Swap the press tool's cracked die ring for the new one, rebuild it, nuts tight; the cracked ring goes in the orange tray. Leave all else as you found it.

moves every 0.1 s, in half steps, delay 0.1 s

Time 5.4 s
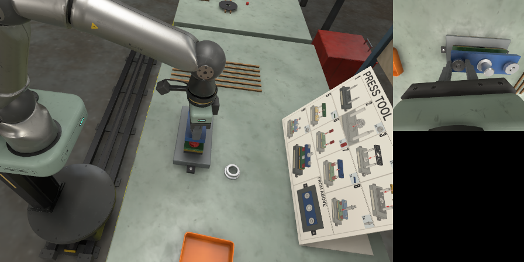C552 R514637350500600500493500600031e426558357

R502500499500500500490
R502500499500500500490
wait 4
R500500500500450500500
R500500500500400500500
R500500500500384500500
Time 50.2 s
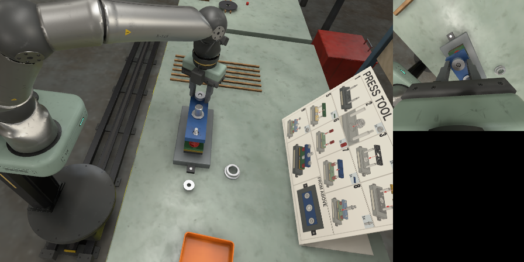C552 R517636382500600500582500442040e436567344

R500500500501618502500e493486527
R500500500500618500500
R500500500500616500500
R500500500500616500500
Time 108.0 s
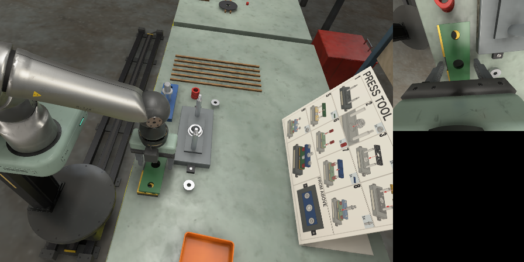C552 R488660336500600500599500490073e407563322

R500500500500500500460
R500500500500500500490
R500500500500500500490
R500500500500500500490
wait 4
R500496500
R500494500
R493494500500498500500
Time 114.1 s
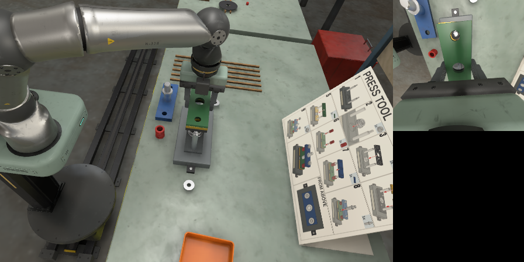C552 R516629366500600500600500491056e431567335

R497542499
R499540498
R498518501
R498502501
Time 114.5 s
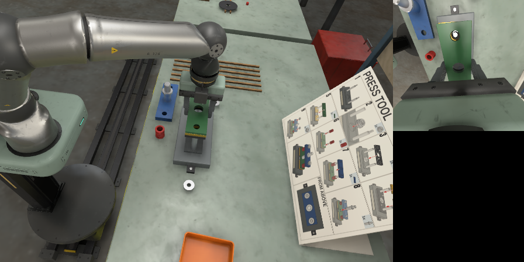C552 R516638366500600500600500491056e431568334

hold
hold
hold
R497508499
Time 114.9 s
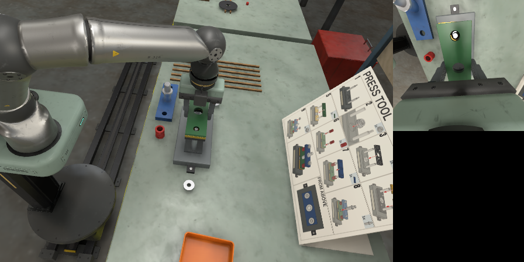C552 R516639366500600500600500492056e432568334

R497526499e509512488
R497536499e511514487
R497536499e509510492
R497532499e509510495
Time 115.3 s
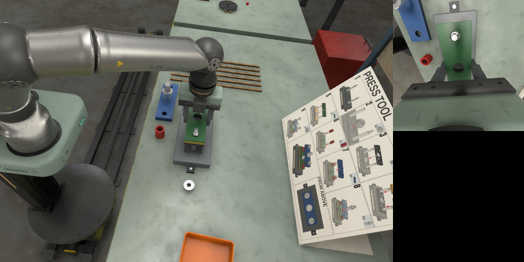C552 R516647366500600500600500491056e433570332

R497530499e509510495
R497526499e510508497
R497518499e506504499
R497506499e503502501
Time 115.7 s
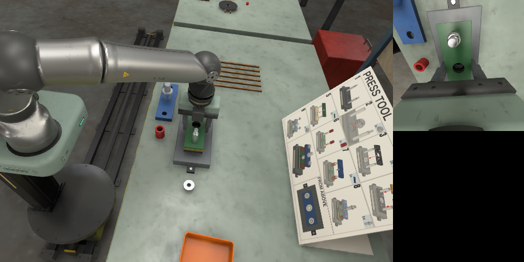C552 R516655366500600500600500491056e436573330

Re501500502
hold
hold
R497502499500500500517
hold
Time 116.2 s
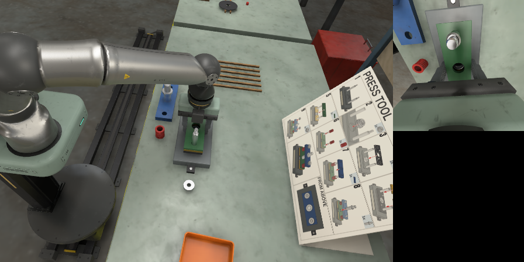C552 R516656366500600500600500491056e436573330

hold
hold
R500488500
R500464500
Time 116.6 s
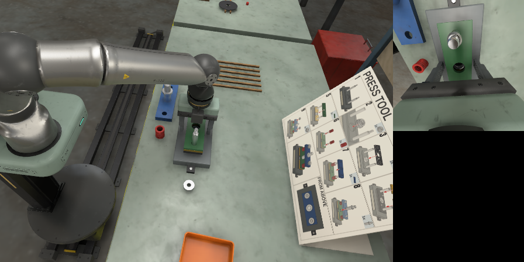C552 R515656366500600500600500491073e436573330

R496448500
R491446501
R470460501500500500473
R434484499
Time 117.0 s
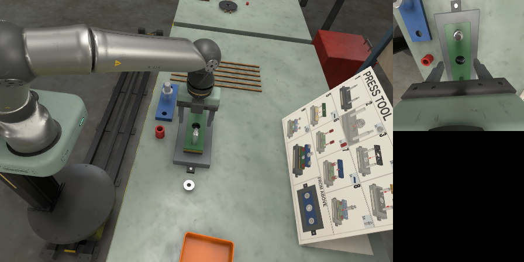C552 R514645366500600500600500491073e433570332

R409506500
R401522500e419458503
R412530500
R437534500
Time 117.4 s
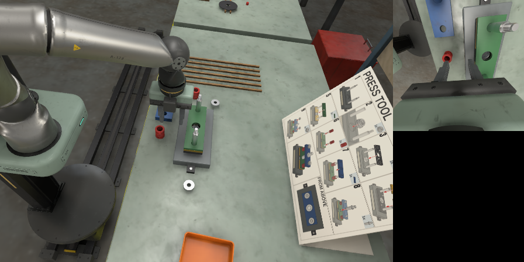C552 R492649366501600499600499491046e414559334

R463528501
hold
hold
hold
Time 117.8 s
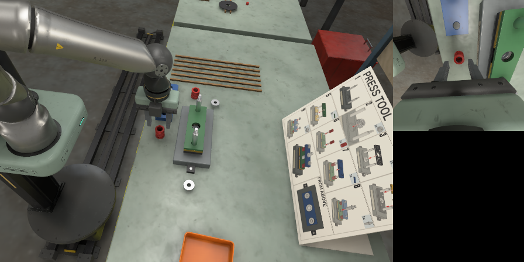C552 R487652366500600500600500491046e411558334

R500500500
hold
hold
R503500501
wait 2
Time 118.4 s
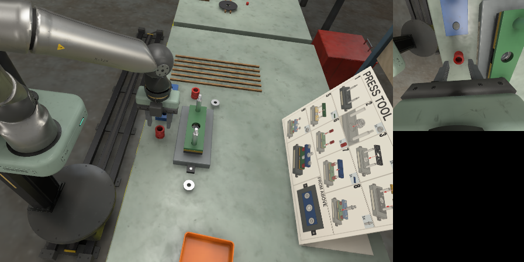C552 R488652366500600500600500492046e411558334

hold
R500518500
R500534500
R500542500
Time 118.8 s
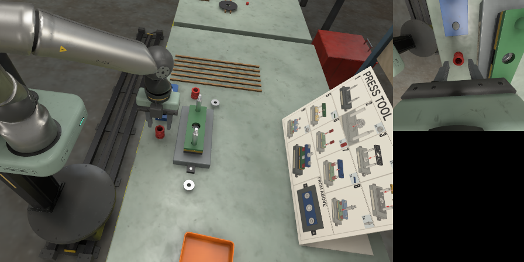C552 R488655366500600500600500492046e412558334

R500540500
R500530500
R500520500
R499510498
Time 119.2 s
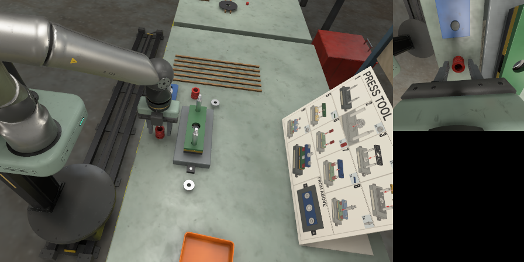C552 R488662366500600500600500492046e416561332

hold
hold
R501500502500500500460
R501500502500500500460
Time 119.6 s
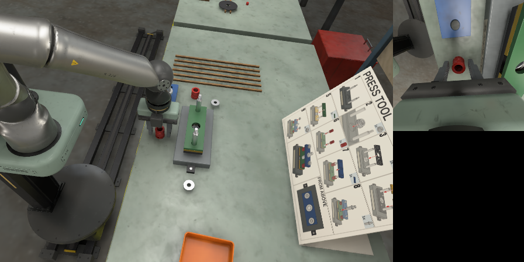C552 R488663366500600500600500491045e416561332

R500500500500500500469
hold
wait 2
R500480500
R502456499
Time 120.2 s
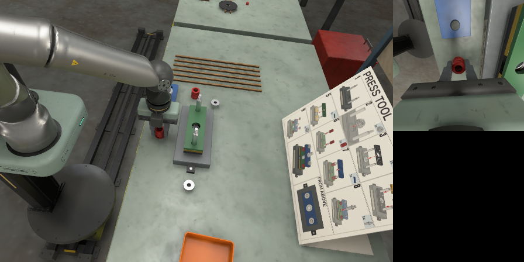C552 R488663366500600500600500491029e416561332

R509432495e477488504
R521418488
R534418478
R544424472
